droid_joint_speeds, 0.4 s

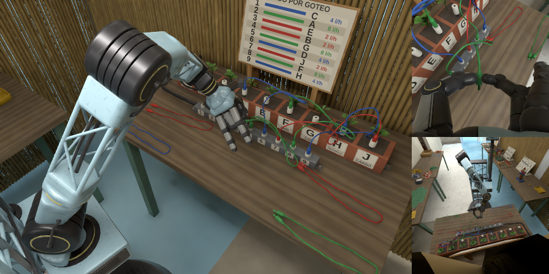R joints 35 32 58 117 99 -63 28, 721 -33 173, 40 -49 -77, -76 -65 2, 7, tips 0 -18 157, 30 115 165, 0 12 160, -30 119 162. Torso joints 451. Base. Camera 120 -594 953, 42 56 -72, 76 -65 -6

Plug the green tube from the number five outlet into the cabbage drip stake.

[-0.01, -0.18, -0.20, 0.10, -0.87, -0.15, 0.33, 1.00, 0.000, 0.005, -0.002, 0.000, -0.010, 0.005, 0.000, -0.010, -0.007, 0.000, -0.009, 0.005, -0.003, 0.000, 0.000, 0.000]
